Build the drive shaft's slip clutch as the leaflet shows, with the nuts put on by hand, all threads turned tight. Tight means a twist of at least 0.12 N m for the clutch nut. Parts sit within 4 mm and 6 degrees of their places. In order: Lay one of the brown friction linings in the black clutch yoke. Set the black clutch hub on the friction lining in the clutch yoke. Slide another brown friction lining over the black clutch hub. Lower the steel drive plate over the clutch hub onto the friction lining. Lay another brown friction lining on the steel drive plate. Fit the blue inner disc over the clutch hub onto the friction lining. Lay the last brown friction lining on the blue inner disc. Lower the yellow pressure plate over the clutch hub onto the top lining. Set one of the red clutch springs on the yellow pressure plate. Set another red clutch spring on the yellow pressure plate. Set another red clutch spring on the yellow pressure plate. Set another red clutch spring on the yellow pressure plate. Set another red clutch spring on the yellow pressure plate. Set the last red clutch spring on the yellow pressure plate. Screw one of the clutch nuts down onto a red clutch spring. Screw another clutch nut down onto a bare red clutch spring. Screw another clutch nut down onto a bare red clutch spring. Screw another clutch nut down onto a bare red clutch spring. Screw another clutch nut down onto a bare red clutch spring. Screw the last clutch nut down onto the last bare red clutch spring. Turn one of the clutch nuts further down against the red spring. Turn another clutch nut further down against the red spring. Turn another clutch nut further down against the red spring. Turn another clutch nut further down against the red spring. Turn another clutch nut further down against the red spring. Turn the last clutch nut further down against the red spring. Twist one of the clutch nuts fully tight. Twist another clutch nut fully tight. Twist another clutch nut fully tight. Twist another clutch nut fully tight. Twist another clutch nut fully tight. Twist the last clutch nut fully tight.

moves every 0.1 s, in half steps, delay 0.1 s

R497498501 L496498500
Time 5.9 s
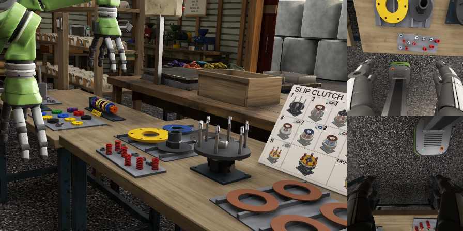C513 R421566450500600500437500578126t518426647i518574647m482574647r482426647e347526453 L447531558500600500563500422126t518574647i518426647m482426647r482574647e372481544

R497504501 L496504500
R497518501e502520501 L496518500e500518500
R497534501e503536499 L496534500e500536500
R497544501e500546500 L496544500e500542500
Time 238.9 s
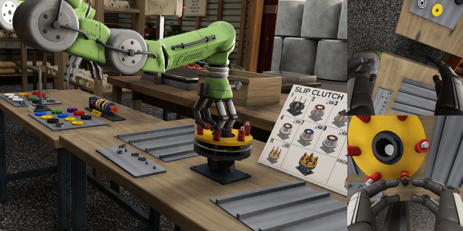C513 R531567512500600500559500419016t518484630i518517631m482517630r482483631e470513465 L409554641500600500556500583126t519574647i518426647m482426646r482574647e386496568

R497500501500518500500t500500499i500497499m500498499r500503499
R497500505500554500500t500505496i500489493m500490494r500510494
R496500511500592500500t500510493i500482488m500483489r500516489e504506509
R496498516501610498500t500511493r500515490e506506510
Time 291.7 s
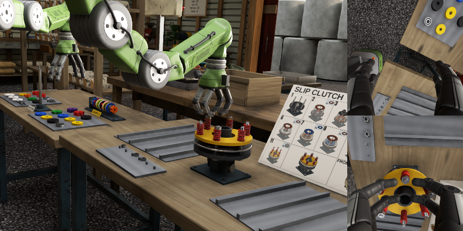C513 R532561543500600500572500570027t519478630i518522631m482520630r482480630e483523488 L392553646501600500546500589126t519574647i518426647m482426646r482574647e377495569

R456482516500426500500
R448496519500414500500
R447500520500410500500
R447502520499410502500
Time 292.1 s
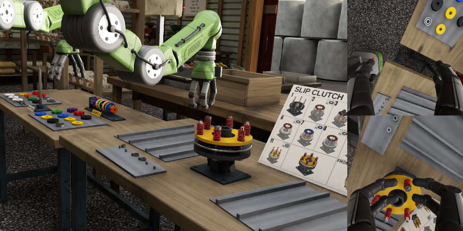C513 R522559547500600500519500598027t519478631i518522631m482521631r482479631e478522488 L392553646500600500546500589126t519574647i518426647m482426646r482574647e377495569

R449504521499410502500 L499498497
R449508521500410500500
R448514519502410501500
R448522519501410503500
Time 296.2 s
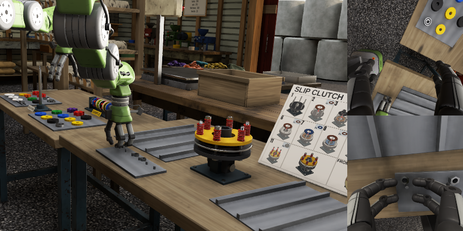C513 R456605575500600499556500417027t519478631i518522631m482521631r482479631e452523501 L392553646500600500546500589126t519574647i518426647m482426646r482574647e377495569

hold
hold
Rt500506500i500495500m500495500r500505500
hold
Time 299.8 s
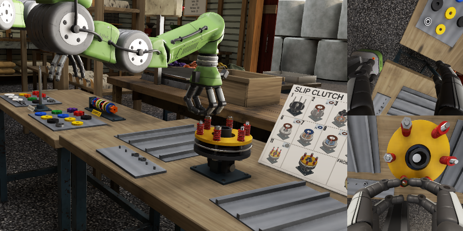C513 R529561526499600500569501427013t518485630i518514630m482510629r482490629e474512473 L392553646500600500546500589126t519574647i518426647m482426646r482574647e377495569

R584500437499494497500
R576498444499494497500
R562498455
R538498469500498500500
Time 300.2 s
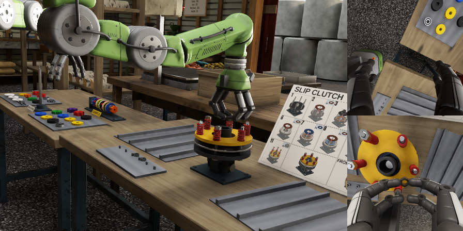C513 R546561514500600500571500430013t518485630i518514630m482510629r482490629e482510471 L392553646500600500546500589126t519574647i518426647m482426646r482574647e377495569

R515498486
hold
hold
hold
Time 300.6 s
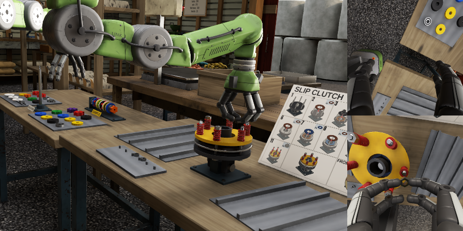C513 R548561513500600500572500430013t518485630i518514630m482510629r482490629e483510471 L392553646500600500546500589126t519574647i518426647m482426646r482574647e377495569

hold
hold
hold
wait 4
R501506503
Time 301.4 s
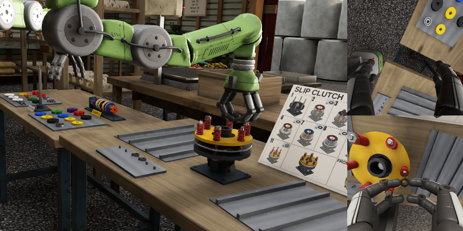C513 R548561513500600500572500430013t518485630i518514630m482510629r482490629e483510471 L392553646500600500546500589126t519574647i518426647m482426646r482574647e377495569

R504512505
R504512505
R504510505501500498500
R502510501
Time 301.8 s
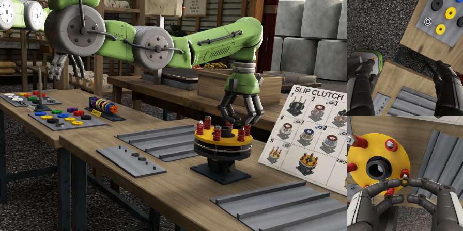C513 R549564514500600500572500430013t518485630i518514630m482510629r482490629e484511472 L392553646500600500546500589126t519574647i518426647m482426646r482574647e377495569

R499508497
R499508497
R499508497t500502499i499496498
R499508497i499496498
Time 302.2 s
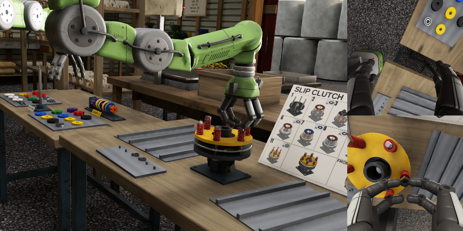C513 R549566514500600500572500430013t518485630i518514630m482510629r482490629e484512472 L392553646500600500546500589126t519574647i518426647m482426646r482574647e377495569

R498508499i499496498
R498504499500504500500i499496498
R496500500500516500500i499496498
R493500505500552500500i499496499
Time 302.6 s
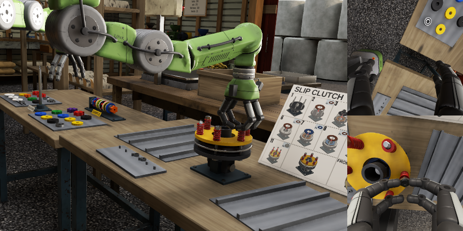C513 R549567514500600500568500426013t518485630i518514630m482510629r482490629e484513472 L392553646500600500546500589126t519574647i518426647m482426646r482574647e377495569

R491500511500590500500i498496499
R492498514502608501500i498496499
R496500516502610501500i498495498
R498500515500612500500i498495498
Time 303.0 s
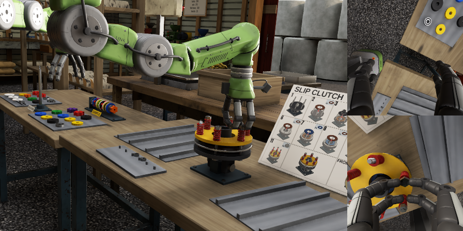C513 R548567517500600500501500400013t518485630i518514630m482510629r482490629e484516474 L392553646500600500546500589126t519574647i518426647m482426646r482574647e377495569

R503500515500610500500i498495498
R505500515500610500500i498496498
R509500512500612500500i498496498
R511500509500612500500i498496498
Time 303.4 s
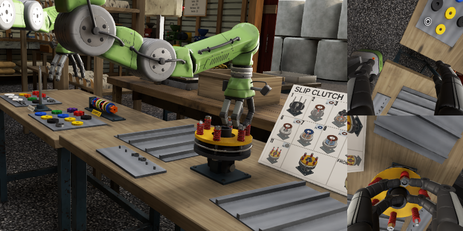C513 R549567521500600500426500432013t518485630i518514630m482510629r482490629e487518476 L392553646500600500546500589126t519574647i518426647m482426646r482574647e377495569

R513500505500612500500i498496498
R514498503503612499500i498496499
R516498500503610499500i498496499
R515500495500610500500i498496499
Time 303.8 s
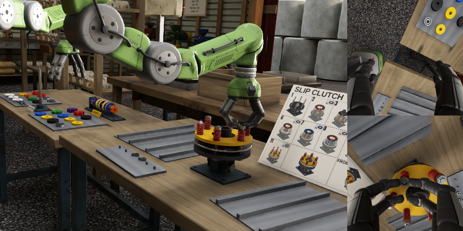C513 R552567522500600500400500509013t518485630i518514630m482510629r482490629e490519478 L392553646500600500546500589126t519574647i518426647m482426646r482574647e377495569

R514500492500612500500i498496498
R513500489500612500500i498496498
R511500485500612500500i498496498
R507498483501612498500i498497499
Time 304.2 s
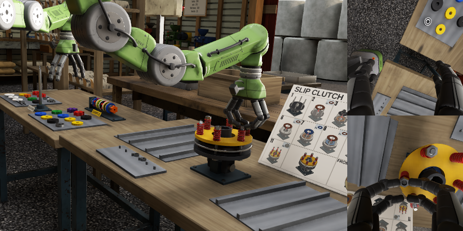C513 R556567520500600500440500580013t518485630i518514630m482510629r482490629e492521478 L392553646500600500546500589126t519574647i518426647m482426646r482574647e377495569

R504498481503612499500i498496499
R502500480502610501500i498497499
R497500480500610500500i498496498
R492500482500612500500i498496498
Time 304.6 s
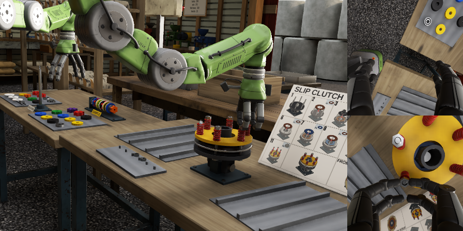C513 R556567517500600500519500598013t518485630i518514630m482510629r482490629e492523476 L392553646500600500546500589126t519574647i518426647m482426646r482574647e377495569

R489500482500612500500i498496498
R488500484500610500500i498496498
R485500487500610500500i498496498
R483498490502612501500i498496498
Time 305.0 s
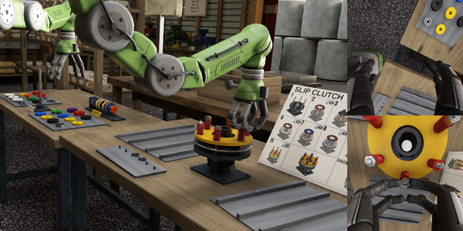C513 R554567514500600500585500552013t518485630i518514630m482510629r482490629e491526475 L392553646500600500546500589126t519574647i518426647m482426646r482574647e377495569

R483498493500604500500i498495498
R489500496500564500500i498495498
Ri498495498
Ri498495498
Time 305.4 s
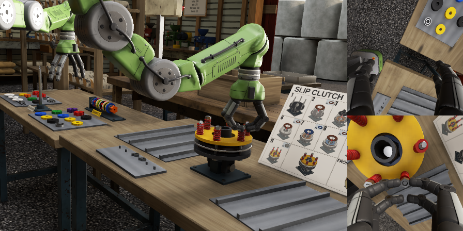C513 R552568513500600500600500505013t518485630i518515630m482510629r482490629e489528474 L392553646500600500546500589126t519574647i518426647m482426646r482574647e377495569

R498498496500500500500i498495498
Ri497495498
Ri497495498
R497498498500498500500i498496499
R499498497500492500500t500501500i499499500
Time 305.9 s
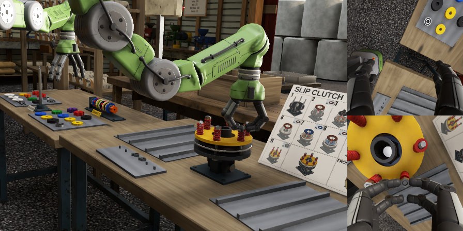C513 R552568513500600500600500505013t518485630i518515630m482510629r482490629e489528474 L392553646500600500546500589126t519574647i518426647m482426646r482574647e377495569

R501498498500480500500t500499500i500501500
R507498499500442500500t500498500m500502500r500498500
R512498502500404500500t500497500i500502500m500503500r500497500
R514498508501386498500t500497500i500502500m500504500r500496500
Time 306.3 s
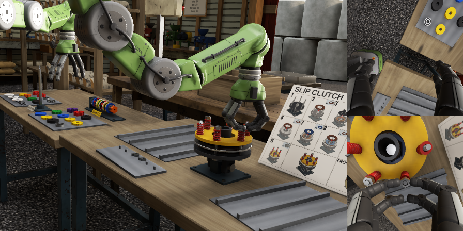C513 R554568513500600500594500535016t518484630i518516630m482511629r482489629e491526475 L392553646500600500546500589126t519574647i518426647m482426646r482574647e377495569

R512498511501382498500t500496500i500504499m500504500r500496500
R509498512498382499500
R506498513498382499500t500499500i500501500m500504501r500496501
R501496514500382500500m500504501r500496501
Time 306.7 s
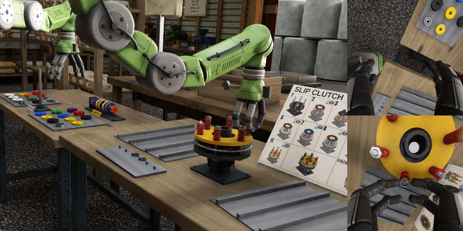C513 R556568516500600500533500595024t518480630i518520630m482515629r482485629e493523477 L392553646500600500546500589126t519574647i518426647m482426646r482574647e377495569

R497496517500382500500r500496502
R494498515500382500500m500503501
R489498515500382500500
R487498511500382500500
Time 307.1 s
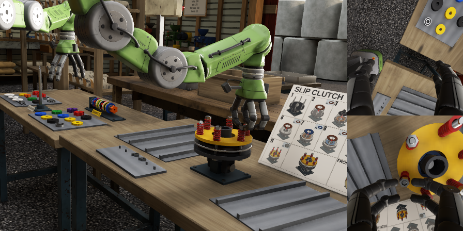C513 R556567520500600500447500585023t518480630i518519630m482519630r482481630e492521478 L392553646500600500546500589126t519574647i518426647m482426646r482574647e377495569

R483498509500382500500
R483498506500382500500
R483498502500382500500
R481500496500382500500
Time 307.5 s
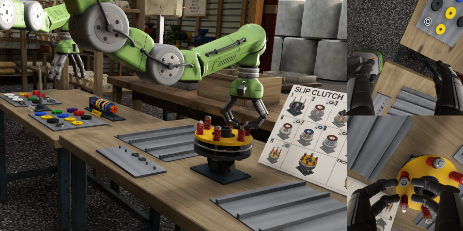C513 R553567522500600500401500513023t518480630i518519630m482520630r482481631e490520478 L392553646500600500546500589126t519574647i518426647m482426646r482574647e377495569

R481500494500384500500
R483498490500382500500
R485498487500382500500
R488498484500382500500
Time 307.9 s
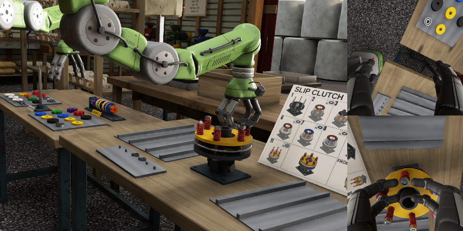C513 R549567521501600500427500431023t518480630i518519630m482520630r482481631e486519476 L392553646500600500546500589126t519574647i518426647m482426646r482574647e377495569

R492498482500382500500
R496498479500382500500
R497500480500382500500
R502500480500382500500
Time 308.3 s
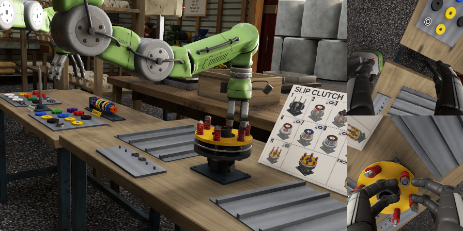C513 R548567517500600501507500400023t518480630i518519630m482520630r482481631e484516473 L392553646500600500546500589126t519574647i518426647m482426646r482574647e377495569

R505500482498390499500
R504498489498432499500
R500498496500476500500
hold
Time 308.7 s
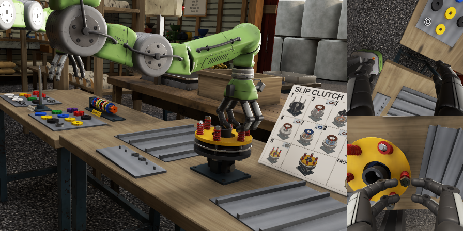C513 R548567515500600500565500424023t518480630i518519630m482520630r482481631e484514472 L392553646500600500546500589126t519574647i518426647m482426646r482574647e377495569

R499498497500500500500
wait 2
Rt500503500i500498500m500498500r500503500
R498498499500504500500t500506500i500495500m500496500r500505500
R498498499500508500500m500496500
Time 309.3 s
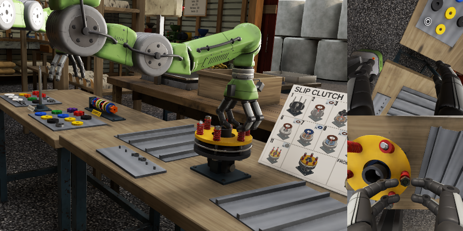C513 R548567515500600500564500423019t518483630i518518630m482518630r482483631e484514472 L392553646500600500546500589126t519574647i518426647m482426646r482574647e377495569

R497498501500518500500t500499500i500499500m500500501r500501499
R496500507500556500500t500502498i500493496m500493497r500507496
R493500512502594501500t500509494i500485491m500485491r500515491
R494500515502614501500t500514492i500479486m500479486r500520487
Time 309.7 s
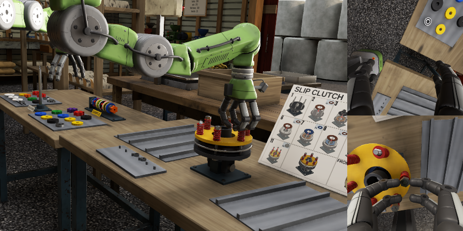C513 R548568516500600500529500404013t518485629i518515629m482511628r482490627e484516473 L392553646500600500546500589126t519574647i518426647m482426646r482574647e377495569

R497498517500616500500t500511494i500482489m500486492r500514492
R502498517500616500500t500512495i500482491m500492497r500508497
R505498515501618498500t501509496i500485493m500495499r500505499
R509498512501618498500t501507497i500489495m500498500r500502500
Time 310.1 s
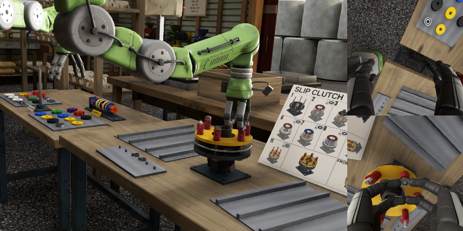C513 R548567520500600500445500416012t518486630i518515630m482507626r482495626e486518476 L392553646500600500546500589126t519574647i518426647m482426646r482574647e377495569

R511498509500618500500t500504497i500491496m500501501r500499501
R513498505500616500500t500503498i500494497m500502501r500497502
R515500502500618500500t500502499i500496498m500504502r500496502
R516500500502618501500i500497499m500504502r500496502
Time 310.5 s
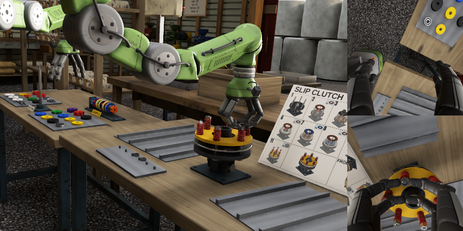C513 R552568522500600500401500489013t519485630i518514630m482509627r482492627e489520478 L392553646500600500546500589126t519574647i518426647m482426646r482574647e377495569

R516498496503618499500t500502499i500498499m500504502
R515498490501616498500t500501500r500497502
R511500488500616500500i500498499m500502501
R509500484500618500500i500498500m500502501r500498501
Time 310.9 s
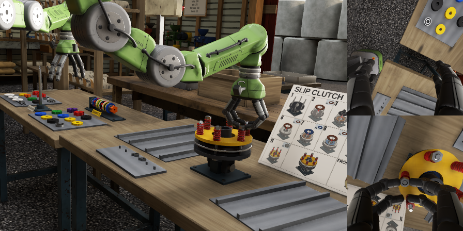C513 R555567521500600500428500569014t519485630i518515630m482512629r482489629e492521478 L392553646500600500546500589126t519574647i518426647m482426646r482574647e377495569

R507500483500618500500i500499500
R504500481500618500500
R499500481500616500500
R495500481500616500500t500502499i500497499m500499500r500501500
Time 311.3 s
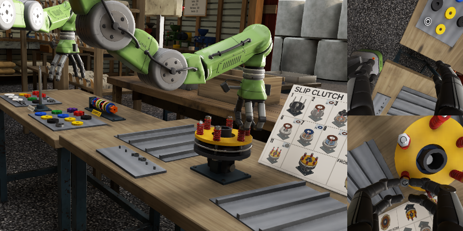C513 R557568517500600500508500600014t519485631i518515631m482514630r482488630e493523477 L392553646500600500546500589126t519574647i518426647m482426646r482574647e377495569

R492498482501618498500m500499499r500501499
R488500484501618498500
R486500485502616501500t500503499
R484498488502616501500i500496499m500499500r500501500
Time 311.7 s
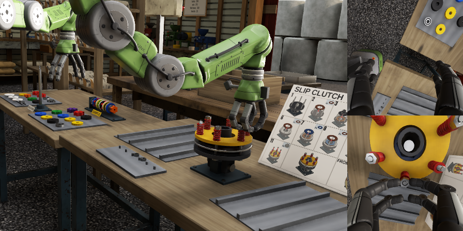C513 R555568514500600501582500558014t519485630i518515631m482513629r482489629e491527475 L392553646500600500546500589126t519574647i518426647m482426646r482574647e377495569

R482498492500608500500i501495498m500498500r500502500
R489498496500568500500
R495500497500524500500i501496498m500499500r500501500
Rt500501499i501497498m500501500r500499500e501488503
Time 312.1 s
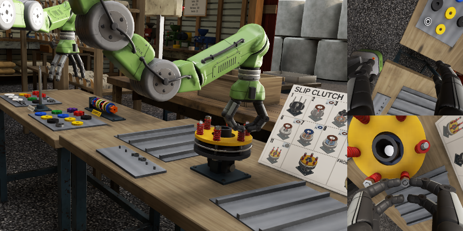C513 R552568513500600500600500509014t519485630i518515631m482511629r482490629e489528474 L392553646500600500546500589126t519574647i518426647m482426646r482574647e377495569

Ri501498499m500502501r500498501
R498498499500500500500
Ri501498500m500502501r500498501
R499498497500498500500t500501500
R499498497500492500500t500501500i500499500m500500499r500500499
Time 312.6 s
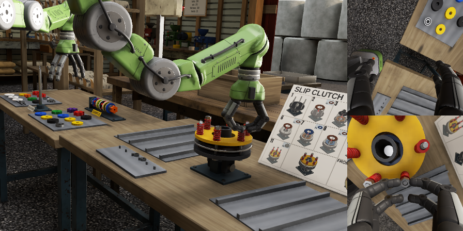C513 R552568513500600500600500509014t519485630i518516631m482513630r482488630e489528474 L392553646500600500546500589126t519574647i518426647m482426646r482574647e377495569

R501498498500482500500t500499500i500500499
R506498501500446500500i500501500m500501500r500499500
R511498504500410500500t500497499i500502499m500502500r500498500
R513498505500394500500t500497500i500503500m500503501r500497501
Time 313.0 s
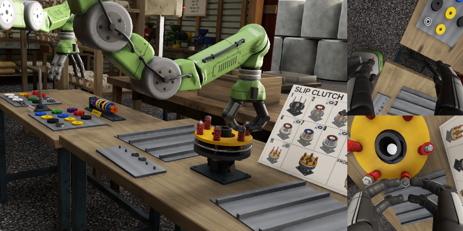C513 R554568514500600500593500537016t519484630i518517631m482513629r482488629e491526475 L392553646500600500546500589126t519574647i518426647m482426646r482574647e377495569

R511498509500390500500t500496500i500505500m500504500r500496500
R509498512501390498500i500503500
R506498513501390498500i500501500m500503500r500495500
R502498513500390500500i500499500m500503501r500496501
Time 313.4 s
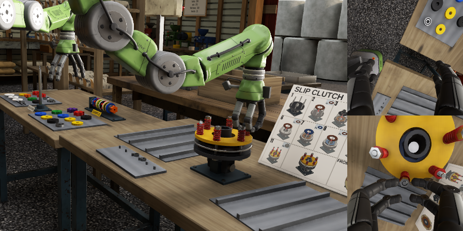C513 R556568516500600500536500593024t519480630i518521631m482517630r482484629e492523476 L392553646500600500546500589126t519574647i518426647m482426646r482574647e377495569

R498498515498390499500
R494498515500390500500r500498501
R492498514500390500500
R490498510500392500500
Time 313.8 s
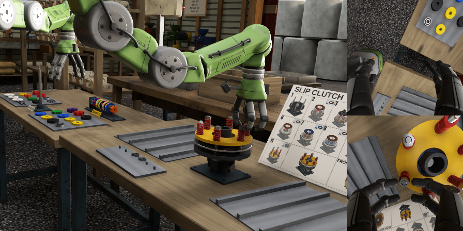C513 R556568520500600500455500590024t519480630i518520631m482519630r482481630e493521478 L392553646500600500546500589126t519574647i518426647m482426646r482574647e377495569

R486498508500390500500
R484498507500390500500
R484498504501390498500
R481498501500390500500
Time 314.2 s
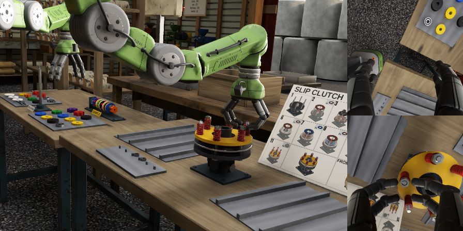C513 R553568522500600500404500528024t519480630i518520631m482519630r482480631e490519478 L392553646500600500546500589126t519574647i518426647m482426646r482574647e377495569

R481500496500390500500
R483498493500390500500
R484500491500390500500
R486498488500390500500
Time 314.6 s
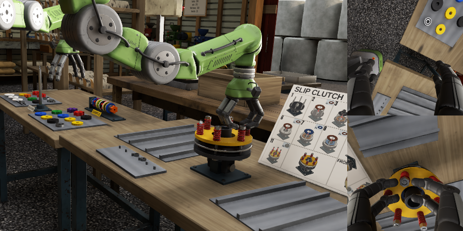C513 R550568521500600500414500449024t519480630i518520631m482520630r482480631e487518476 L392553646500600500546500589126t519574647i518426647m482426646r482574647e377495569

R488500484500390500500
R491498483500390500500
R494498483500390500500
R497498480500390500500
